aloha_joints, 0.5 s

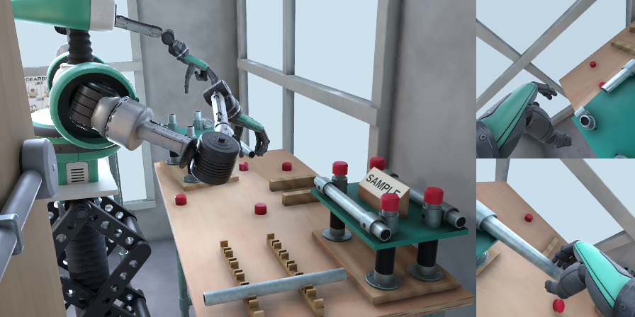R joints 65 36 -64 118 38 -93 65, 479 -59 146, 0 0 -100, 100 4 0, 37, tips 15 20 125, 21 73 125, 4 72 125, -12 73 122, -27 74 109. L joints 8 133 -7 115 124 -35 9, 463 349 282, 0 1 -100, -99 16 0, 87, tips 15 4 124, 24 -98 125, 6 -98 125, -10 -41 66, -21 -39 59. Torso joints 293. Base. Camera -53 -1271 566, 36 88 -32, 92 -39 -3
[0.137, 2.325, -0.121, 2.011, 2.159, -0.609, 0.156, 0.91, 0.015, 0.004, 0.124, 0.024, -0.098, 0.125, 0.006, -0.098, 0.125, -0.010, -0.041, 0.066, -0.021, -0.039, 0.059, 1.142, 0.636, -1.118, 2.056, 0.660, -1.618, 1.136, 0.39, 0.015, 0.020, 0.125, 0.021, 0.073, 0.125, 0.004, 0.072, 0.125, -0.012, 0.073, 0.122, -0.027, 0.074, 0.109, 0.293, 0.000, 0.000, 0.000]

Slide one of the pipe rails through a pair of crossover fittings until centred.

[0.137, 2.327, -0.120, 2.012, 2.159, -0.608, 0.158, 0.92, 0.015, 0.005, 0.125, 0.024, -0.098, 0.125, 0.006, -0.099, 0.125, -0.010, -0.041, 0.066, -0.022, -0.039, 0.060, 1.136, 0.654, -1.111, 2.063, 0.662, -1.614, 1.135, 0.29, 0.015, 0.027, 0.125, 0.021, 0.069, 0.125, 0.004, 0.067, 0.125, -0.012, 0.068, 0.122, -0.027, 0.068, 0.110, 0.293, 0.000, 0.000, 0.000]
